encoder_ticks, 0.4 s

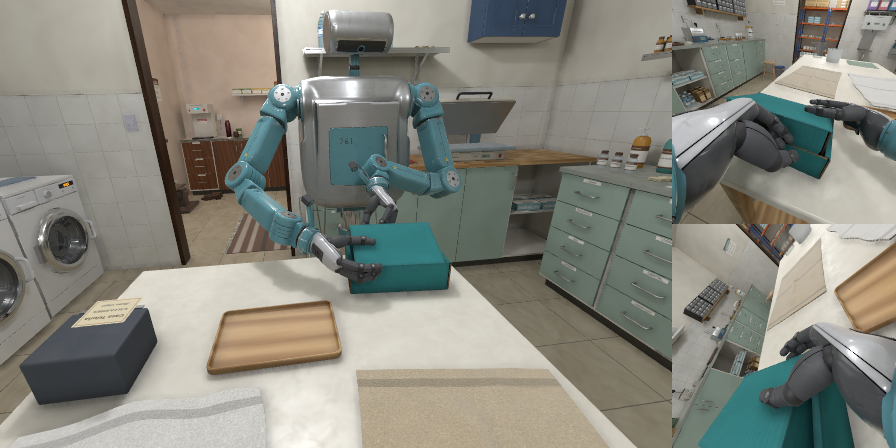R joints 38 29 -50 73 117 -22 26, 568 -59 81, 3 100 -8, 94 -5 -34, 61, tips 18 8 124, 21 85 125, 4 84 126. L joints 31 12 -68 114 -20 -87 121, 439 -34 83, 42 -56 -71, -80 -61 0, 12, tips 15 -33 124, 21 -59 125, 3 -62 126. Torso joints 383. Base. Camera 1155 -210 384, -93 11 -35, 13 99 -2
2484,2378,1476,2875,3376,1794,2344,61,18,8,124,21,85,125,4,84,126,2398,2189,1277,3343,1822,1058,3430,12,15,-33,124,21,-59,125,3,-62,126,383,0,0,2048

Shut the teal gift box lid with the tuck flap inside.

2368,2249,1709,2792,3437,1680,1923,60,8,9,124,21,84,125,4,80,125,2398,2231,1269,3423,1819,1025,3382,13,15,-33,124,21,-62,126,4,-60,125,383,0,0,2048
